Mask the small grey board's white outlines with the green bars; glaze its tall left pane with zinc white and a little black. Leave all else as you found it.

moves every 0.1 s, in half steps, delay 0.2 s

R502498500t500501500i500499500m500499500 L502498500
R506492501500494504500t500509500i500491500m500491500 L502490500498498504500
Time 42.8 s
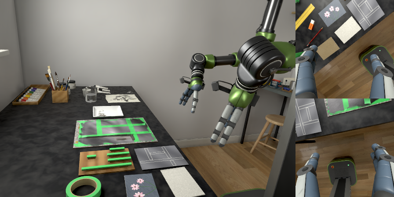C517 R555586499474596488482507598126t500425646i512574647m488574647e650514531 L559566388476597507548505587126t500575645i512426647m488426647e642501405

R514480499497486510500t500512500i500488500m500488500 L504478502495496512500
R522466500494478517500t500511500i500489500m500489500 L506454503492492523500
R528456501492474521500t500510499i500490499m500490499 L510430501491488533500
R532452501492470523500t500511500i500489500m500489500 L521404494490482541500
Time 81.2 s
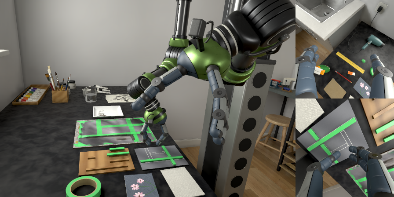C517 R509608442500600501404500528020t500481645i512518647m488518647e539528515 L512532326455571446423500564126t500575645i512426647m488426647e570526422

R419498482500578502500
R420498480500578502500
R420496480498576502500
R420496480498576502500
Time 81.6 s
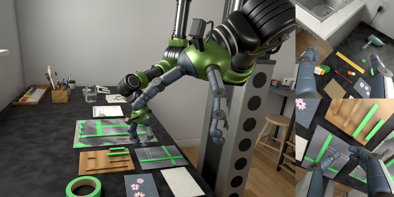C517 R495608439500600501426500567020t500481645i512518647m488518647e536528512 L512532326455571446423500564126t500575645i512426647m488426647e570526422

R423496482498574502500
R429500483500568502500
R445510486500550502500
R463522492500532500500
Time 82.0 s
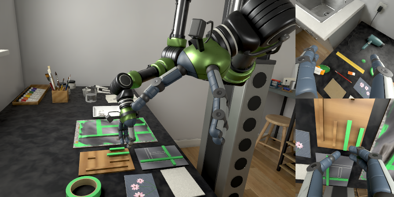C517 R482608435500600500460500592020t500481645i512518647m488518647e534527510 L512532326455571446423500564126t500575645i512426647m488426647e570526422

R480526496
R490522499
R498514500500502502500
hold
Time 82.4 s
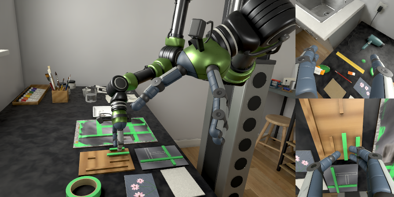C517 R477612434501600500473500596020t500481645i512518647m488518647e531527507 L512532326455571446423500564126t500575645i512426647m488426647e570526422

hold
hold
R504510502
R504520502498500500500
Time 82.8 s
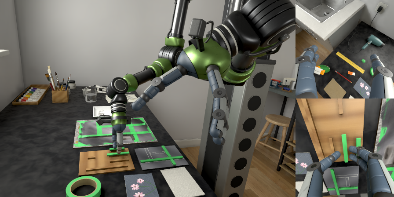C517 R477612434500600500474500596020t500481645i512518647m488518647e531527507 L512532326455571446423500564126t500575645i512426647m488426647e570526422

R504528502
R502528502
R502518502
R502510500
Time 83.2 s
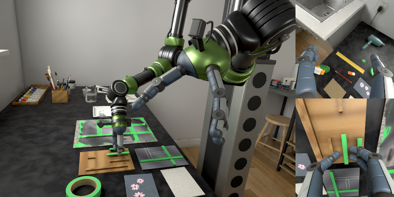C517 R477616434500600500474500597020t500481645i512518647m488518647e530527506 L512532326455571446423500564126t500575645i512426647m488426647e570526422

hold
hold
hold
R502498502t500504500i500496500m500496500
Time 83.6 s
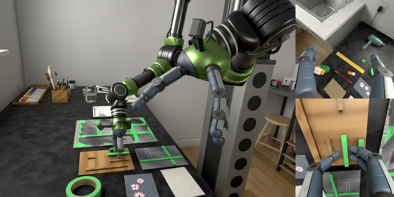C517 R477618434500600500474500596020t500481645i512518647m488518647e529527506 L512532326455571446423500564126t500575645i512426647m488426647e570526422

Ri500495500m500495500
Rt500505500i500495500m500495500
Rt500505500i500495500m500495500
Rt500504500i500495500m500495500
Rt500499500i500495500m500495500
Rt500502499i500498499m500498499
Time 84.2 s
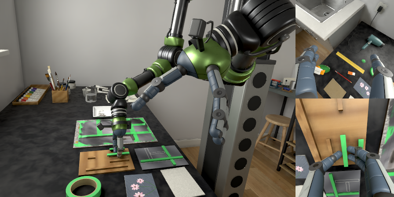C517 R477618434500600500474500596010t500486645i512513647m488513647e530527506 L512532326455571446423500564126t500575645i512426647m488426647e570526422

Rt500506498i500497498m500496498
R502498500t500507497m500498498
R502486500t500507498i500497499m500497499
R504472502i500496499m500496499
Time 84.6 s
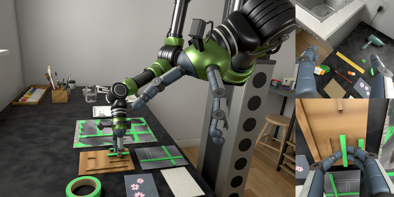C517 R477618434500600500474500597008t500486645i512512647m488512647e530527506 L512532326455571446423500564126t500575645i512426647m488426647e570526422

R512462505500490500500m500495498
R521458506500478500500t500505498i500495498
R533466510500458500500
R543478513500442500500
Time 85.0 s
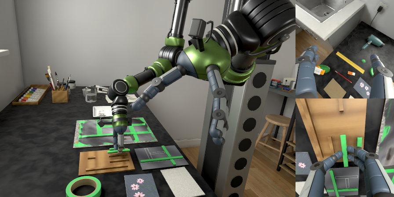C517 R479613434500600500470500595008t500487645i512513647m488512647e532527508 L512532326455571446423500564126t500575645i512426647m488426647e570526422

R547490513500430500500
R549496513500426500500
R549496513500424500500
R551496513500424500500
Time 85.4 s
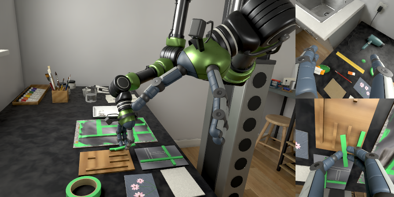C517 R486610436500600500438500579008t500487645i512512647m488512647e533527509 L512532326455571446423500564126t500575645i512426647m488426647e570526422

R551496513500424500500
R551498513502424498500
R551498513502424498500
R549498515502424498500
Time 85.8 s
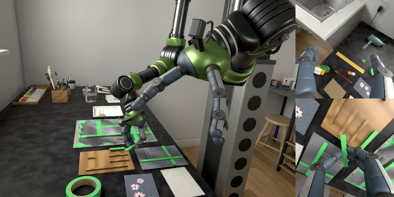C517 R494610438499600499411500545008t500487645i512512647m488512647e533527508 L512532326455571446423500564126t500575645i512426647m488426647e570526422

R551498515500424500500
R551498513500424500500
R549502513500428500500
R545508513500436498500
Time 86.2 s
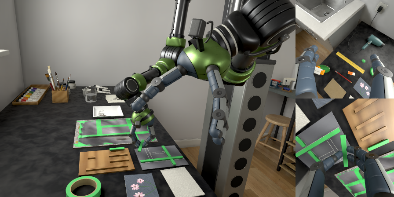C517 R502610440499600500400499503008t500487645i512512647m488512647e533527508 L512532326455571446423500564126t500575645i512426647m488426647e570526422

R533518510502456498500
R519522506
R510518505
R504510502500498500500
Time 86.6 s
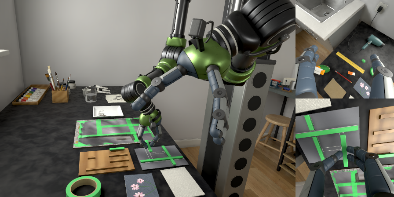C517 R508612442500600500403500474008t500487645i512512647m488512647e533527506 L512532326455571446423500564126t500575645i512426647m488426647e570526422

hold
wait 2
R502506502
R500514502
R500520502
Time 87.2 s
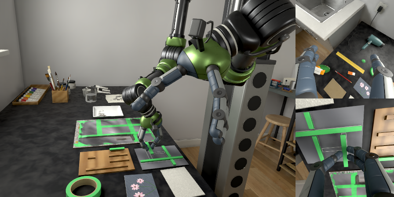C517 R508613442500600500404500473008t500487645i512512647m488512647e533527506 L512532326455571446423500564126t500575645i512426647m488426647e570526422

R500522500
R500520500
R502518500
hold
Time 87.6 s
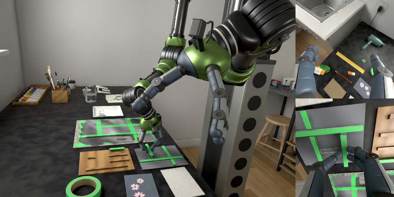C517 R508617442500600501404500473008t500487645i512512647m488512647e532527505 L512532326455571446423500564126t500575645i512426647m488426647e570526422

R502506502
hold
hold
hold
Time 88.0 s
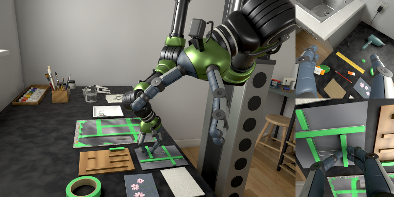C517 R508618442500600500404500473008t500487645i512512647m488512647e532527504 L512532326455571446423500564126t500575645i512426647m488426647e570526422

R502500502500498500500
Rt500503499i500498499m500498499
Rt500499500i500499500m500499500
Rt500498500i500502500m500502500
Rt500497500i500503500m500503500
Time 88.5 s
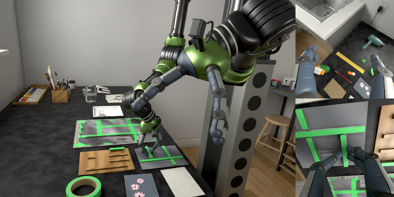C517 R508619442500600500404500473008t500487645i512512647m488512647e532527504 L512532326455571446423500564126t500575645i512426647m488426647e570526422

Rt500496500i500505500m500504500
Rt500495500i500506500m500506500
Rt500495500
Rt500495500i500503500m500503500
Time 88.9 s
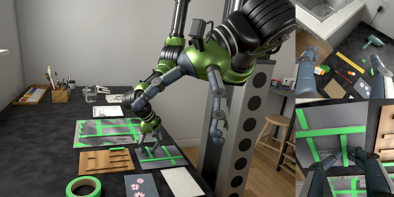C517 R508619442500600501404500473014t500484645i512515646m488515646e532527504 L512532326455571446423500564126t500575645i512426647m488426647e570526422

R500492502t500498500
R500478502
R496460502500504500500t500501500
R488448501500510500500
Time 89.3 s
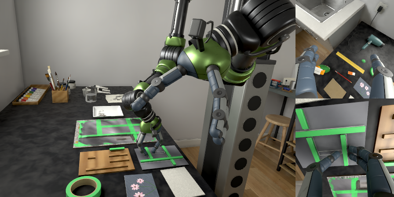C517 R508618442500600501404500473022t500479645i512518646m488518646e532527504 L512532326455571446423500564126t500575645i512426647m488426647e570526422

R476450501500526500500
R463464504500548500500
R451478505500568502500
R445488504500578502500
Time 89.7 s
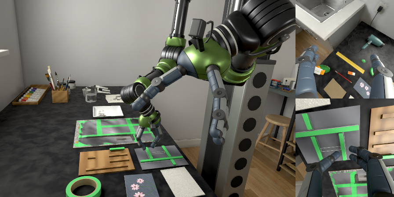C517 R506610442500600500402500481021t500480645i512519646m488518646e533527507 L512532326454571446423500564126t500575645i512426647m488426647e570526422

R443494502498582502500
R443496504498584500500
R443496504500584500500
R443496504500584500500
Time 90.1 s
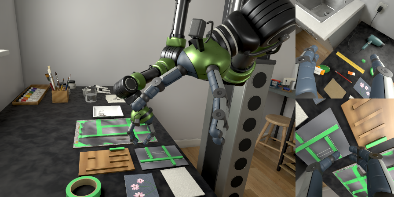C517 R496609442500600500403500524021t500480645i512519646m488518646e533527509 L512532326455571446423500564126t500575645i512426647m488426647e570526422

R443496504500582500500
R445496504500582502500
R443496504500582502500
R443496504500584502500
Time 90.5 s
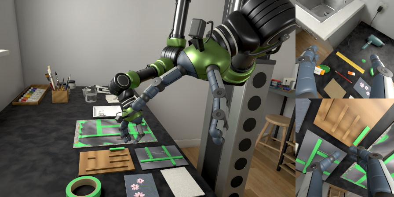C517 R487608443501600501425500566021t500480645i512519646m488518646e534527511 L512532326455571446423500564126t500575645i512426647m488426647e570526422

R447502503498576502500
R457514504498560502500
R470524503500538502500
R484526502500520502500
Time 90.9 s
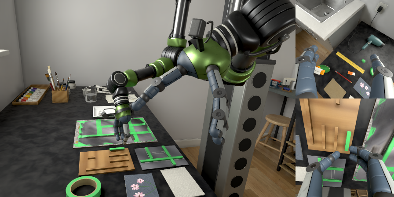C517 R478608443501600500462500592021t500480645i512519646m488518646e535527511 L512532326455571446423500564126t500575645i512426647m488426647e570526422

R494520501
hold
hold
hold
